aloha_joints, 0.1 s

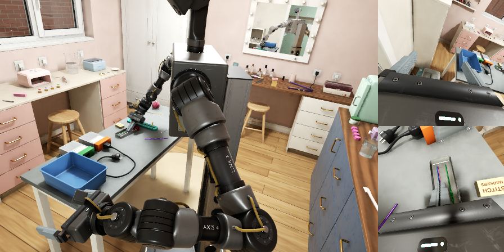R joints 28 73 -88 79 3 29 -132, 391 -489 25, 46 57 -68, 78 -62 0, 1. L joints -35 41 50 126 -51 6 -117, 393 456 314, 85 -43 -31, -42 -90 9, 110. Torso joints 856. Base. Camera 139 906 811, -9 -88 -46, -99 6 8
[-0.616, 0.722, 0.866, 2.208, -0.885, 0.107, -2.042, 1.00, 0.480, 1.266, -1.527, 1.378, 0.055, 0.498, -2.302, 0.01, 0.856, 0.000, 0.000, 0.000]

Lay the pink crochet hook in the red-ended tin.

[-0.616, 0.721, 0.866, 2.208, -0.885, 0.107, -2.043, 1.00, 0.478, 1.262, -1.527, 1.378, 0.053, 0.484, -2.298, 0.00, 0.856, 0.000, 0.000, 0.000]
